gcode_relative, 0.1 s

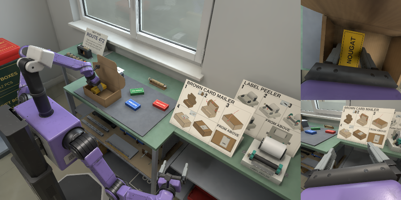R 302 -611 929, 94 34 -7, 35 -90 26, 94. L 514 205 866, 34 0 -94, 1 -100 0, 54. Base. Camera -235 -885 1830, 59 48 -65, 64 -77 1

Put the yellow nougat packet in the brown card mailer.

T2 G91 G1 X-0.3 Y0.0 Z-6.4 A0.0 B0.0 C0.0 S44.0
